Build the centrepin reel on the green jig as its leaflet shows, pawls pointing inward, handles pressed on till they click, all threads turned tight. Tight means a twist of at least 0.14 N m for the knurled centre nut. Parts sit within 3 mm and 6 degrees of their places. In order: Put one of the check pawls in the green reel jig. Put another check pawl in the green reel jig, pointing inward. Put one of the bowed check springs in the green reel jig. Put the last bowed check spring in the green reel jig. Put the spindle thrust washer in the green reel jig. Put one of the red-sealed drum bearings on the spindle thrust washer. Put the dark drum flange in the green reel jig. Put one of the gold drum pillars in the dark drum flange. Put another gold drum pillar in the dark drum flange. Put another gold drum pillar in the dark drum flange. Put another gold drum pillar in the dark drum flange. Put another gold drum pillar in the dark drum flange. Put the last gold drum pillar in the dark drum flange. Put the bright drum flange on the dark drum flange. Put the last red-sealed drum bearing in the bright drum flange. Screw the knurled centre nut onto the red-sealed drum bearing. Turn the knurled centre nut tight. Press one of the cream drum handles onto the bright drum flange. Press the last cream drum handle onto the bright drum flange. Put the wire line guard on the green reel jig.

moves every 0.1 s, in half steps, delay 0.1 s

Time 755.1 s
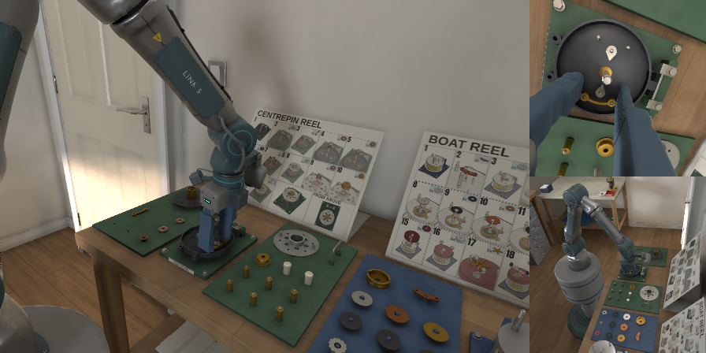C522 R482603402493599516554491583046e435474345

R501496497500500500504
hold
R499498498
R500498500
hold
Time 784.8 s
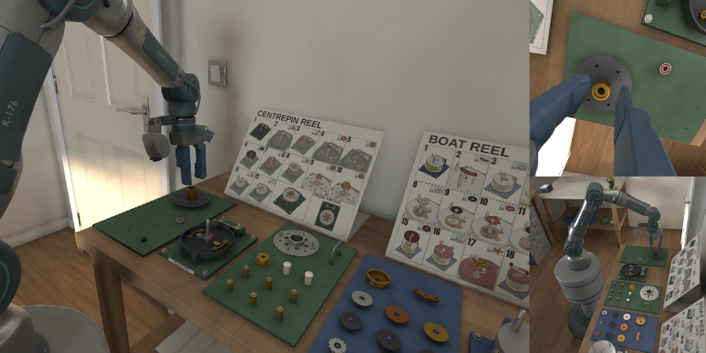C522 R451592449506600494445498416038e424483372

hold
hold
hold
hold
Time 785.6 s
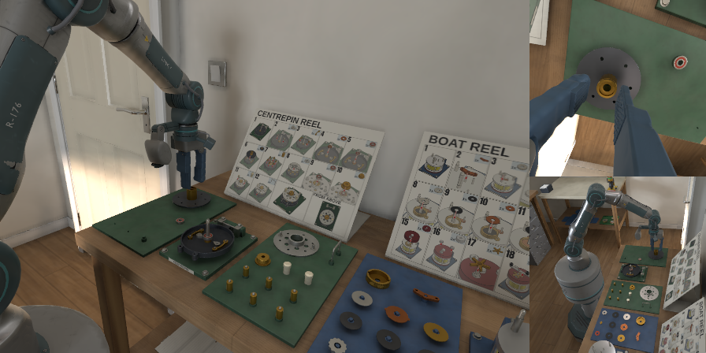C522 R450596452500600499446499416038e425484373

R499522496
R501520497
R500518500
R500512500
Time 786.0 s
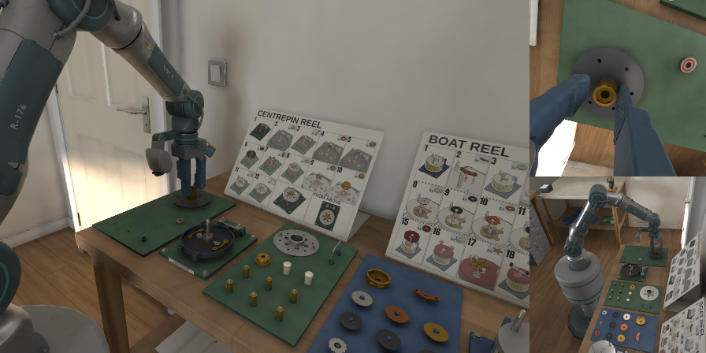C522 R450602452500600499446499416038e426486375

R500506500
R500502500
hold
R499498498501500502487
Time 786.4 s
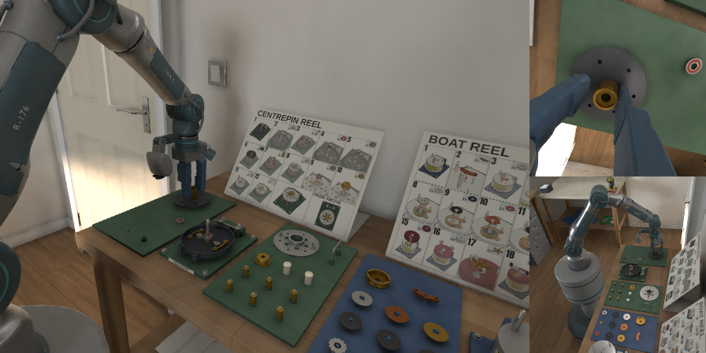C522 R450604453500600499446499416038e426487377

hold
R501498497500500500500
hold
hold
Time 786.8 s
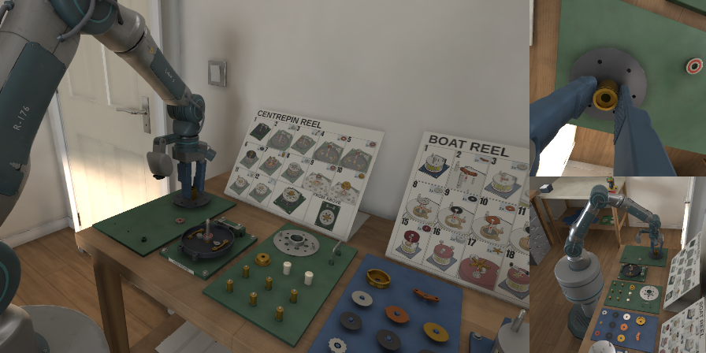C522 R450604453499600499446499416029e426487377

hold
R499496498500500500494
hold
hold
R499494498
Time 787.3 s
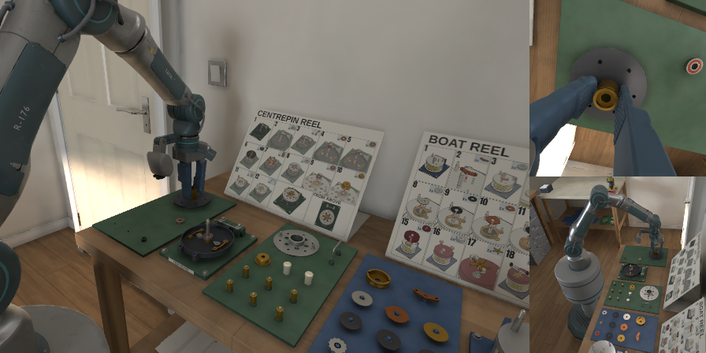C522 R450604453499600499446499416029e426487377

R501488494
R505476482
R510464465
R519456442
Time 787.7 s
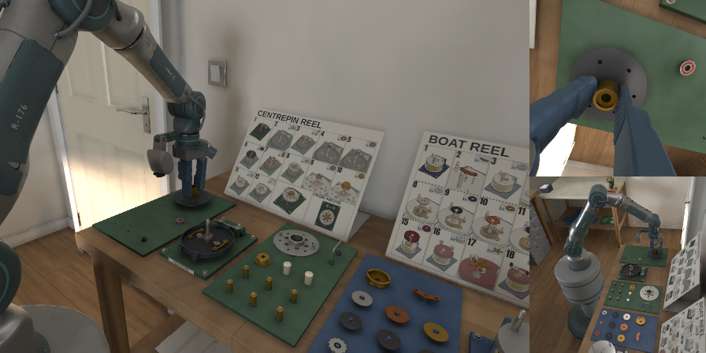C522 R451601451499600499446499416029e426486375

R528454422
R533458412
R535460408
R534464406
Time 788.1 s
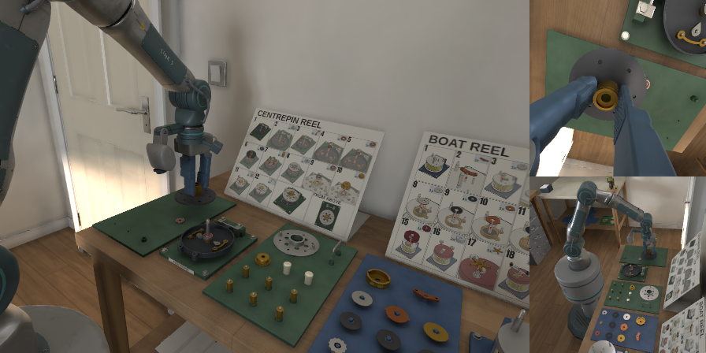C522 R457592434499600500446499416029e425478361

R534466406
R536468405
R536470405
R535476408
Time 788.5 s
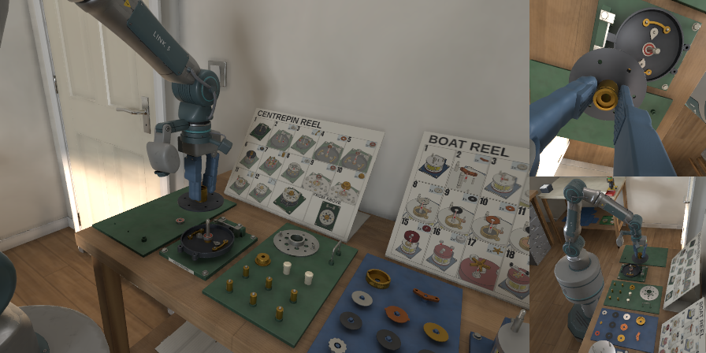C522 R465585414499600500446499416029e423472346

R531482415
R524492434
R515502457
R507504478
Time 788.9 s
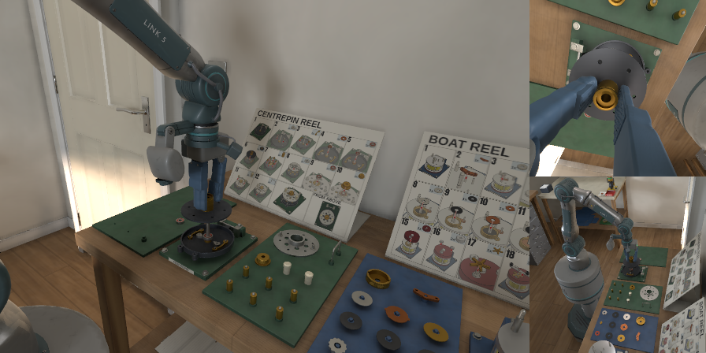C522 R471583398499600500446499416029e420470336

hold
hold
hold
R499508498
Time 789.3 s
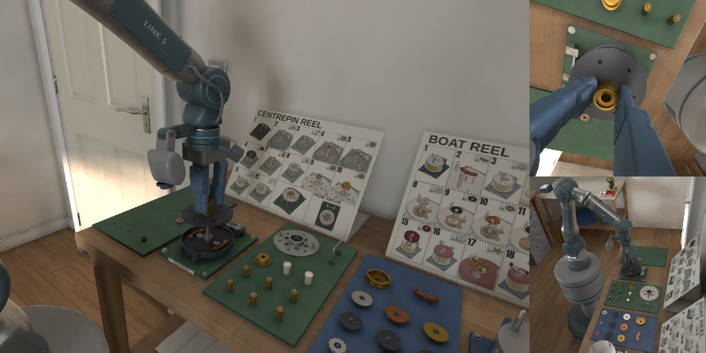C522 R472584397499600499446499416029e420470335

R499522498
R499532498
R498536497
R499532496
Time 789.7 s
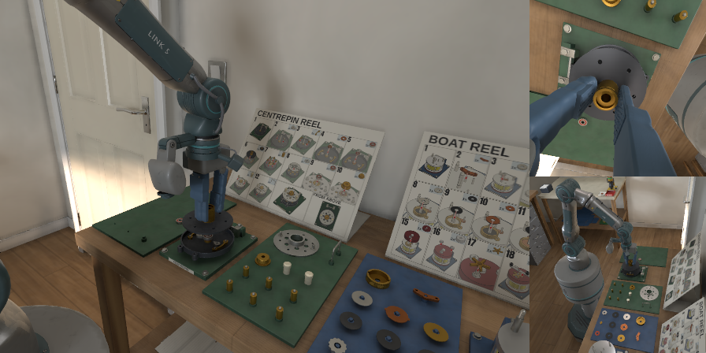C522 R472589397499600499446499416029e422470337

R501524497
R498512497
hold
hold
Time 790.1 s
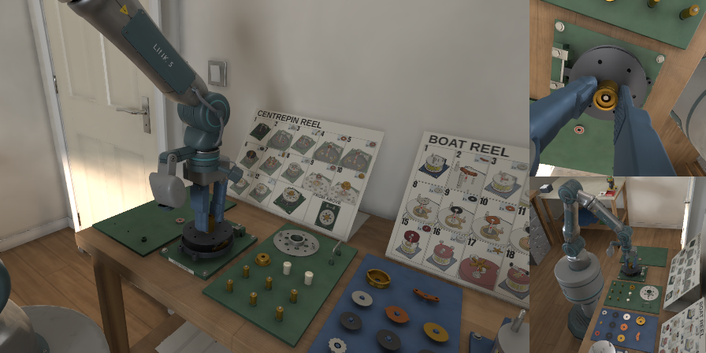C522 R472594397499600499446499416029e424471340

hold
hold
R499502498
R499506498
R499506498
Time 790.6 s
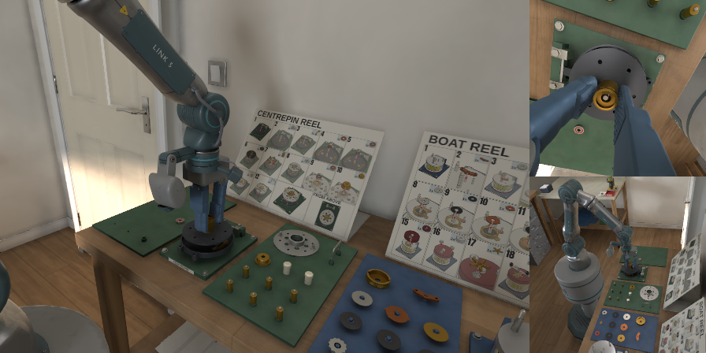C522 R472595397499600499446499416029e424471340

R501502497
R501502497
R499504498
R499504498
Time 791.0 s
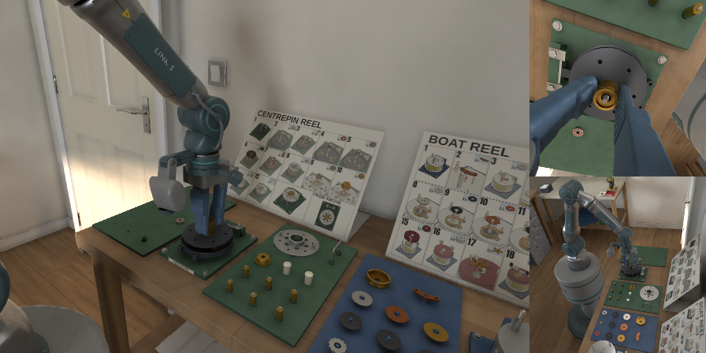C522 R472596397499600499446499416029e425471341

R499504498
R499506498
R499506498
hold
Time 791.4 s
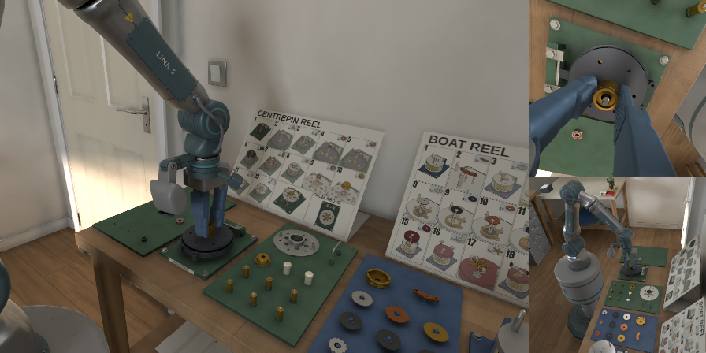C522 R472598397499600499446499416029e426472342

R499498496
hold
R499498498
hold
hold
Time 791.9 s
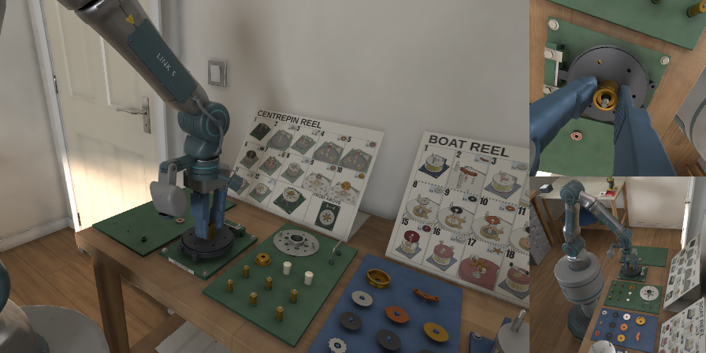C522 R472599397499600499446499416029e426472342

hold
R498498497
hold
R498498497501500502510
R499498498501500502507
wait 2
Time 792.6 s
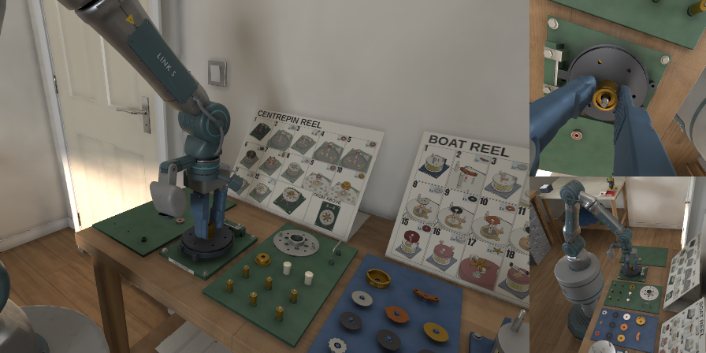C522 R472599397498600500446499416036e426472342

hold
R498498494
R497498492
hold
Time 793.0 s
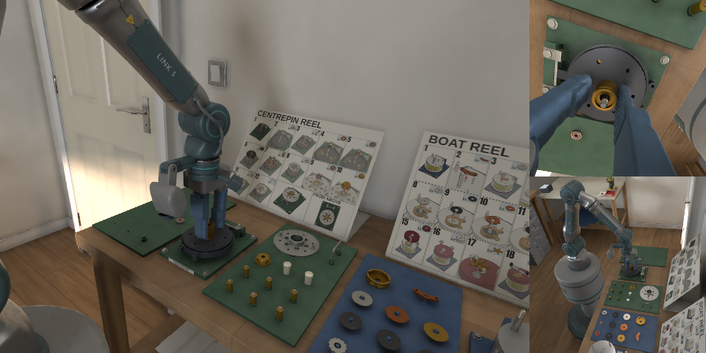C522 R472599396498600500446499416036e426472342

hold
hold
R498472497
R499450496500498500483
R505450485
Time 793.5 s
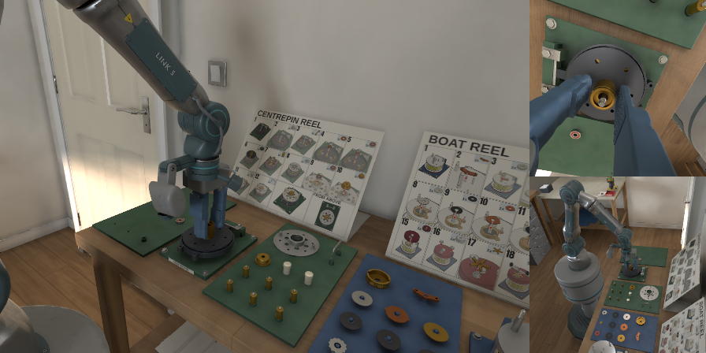C522 R472597396498600500446499416036e425471340

R514466470500496500500
R529484446498490501500
R539498426496486500500
R545512415496486500500
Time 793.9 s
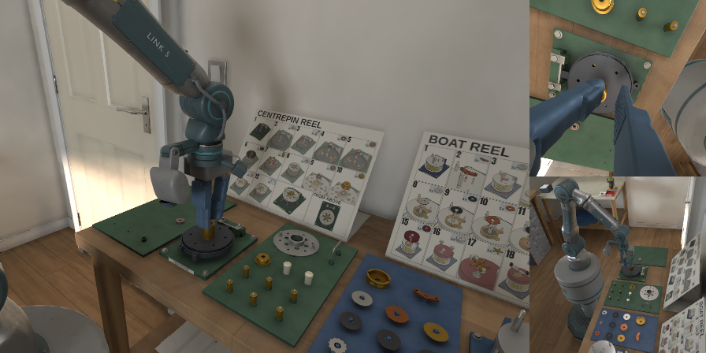C522 R475590390498600500449498414019e422470335

R546522413497486499500
R544528416497486499500
R538530424496486500500
R528530441496490500500
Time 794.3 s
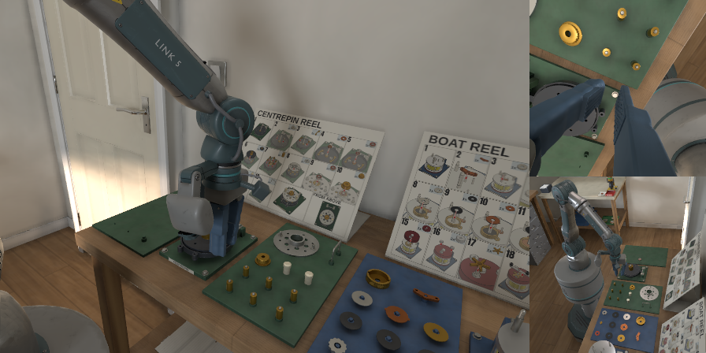C522 R485594372497600498459497409019e425470332

R517524463497494499500
R508512482
hold
hold
